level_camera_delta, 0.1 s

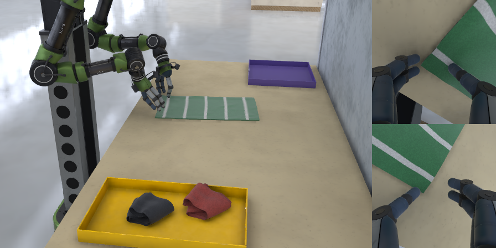R -123 714 1674, 51 86 -7, 50 -36 -79, 45, tips 0 -32 146, 12 31 146, -12 31 147. L -99 742 1912, 0 100 0, 52 0 -85, 46, tips 0 32 145, 12 -31 147, -12 -32 147. Base. Camera 1571, 0 43 90, 100 0 0

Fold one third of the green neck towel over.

R501487497517531512503t500499500i500502500m500502500 L488495504500501500501t500501500i500499500m500500500 B500500500
